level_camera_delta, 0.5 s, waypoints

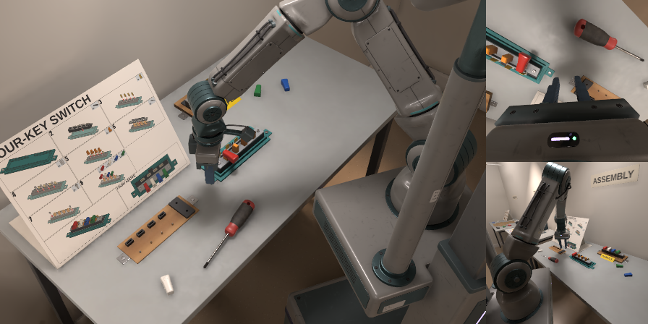R -70 986 848, 0 100 0, -7 0 -100, 30. Base. Camera 1076, 0 75 67, 100 -1 0

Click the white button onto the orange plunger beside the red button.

R469507397500398500500
